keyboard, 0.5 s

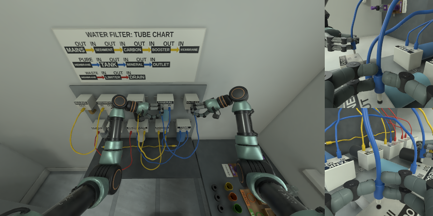R 175 434 448, -73 66 17, -67 -73 -7, 6, tips 0 -12 130, 12 10 131, -12 12 131. L -3 433 445, 90 43 12, -44 89 8, 5, tips 0 12 130, 12 -9 131, -12 -11 132. Base. Head 0 41. Camera 861, 0 66 75, 100 0 0

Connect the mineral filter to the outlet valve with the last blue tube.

R> a2 f1 w13 x6 L> d2 w12 k1 e1 x5
